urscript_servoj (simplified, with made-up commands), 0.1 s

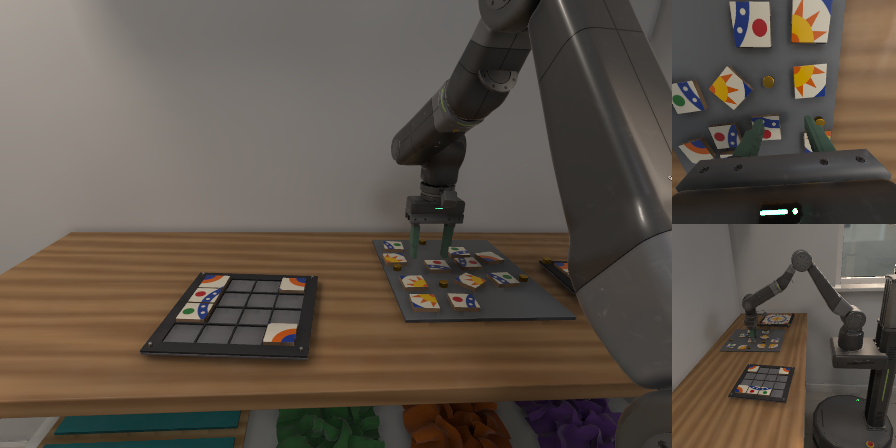R joints -8 48 70 0 62 7, 647 19 61, 0 0 -100, -2 100 0, 57. Torso joints 456. Base. Camera -71 276 387, 94 -7 -34, -6 -100 3
servoj([-0.1412, 0.8453, 1.2150, 0.0049, 1.0824, 0.1166])
rq_move(123)
set_torso([0.456])
set_base([0.000, 0.000, 0.0000])

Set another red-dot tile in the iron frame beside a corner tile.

servoj([-0.0531, 0.8853, 1.1394, -0.0050, 1.1212, 0.0243])
set_base([0.000, 0.000, -0.0001])
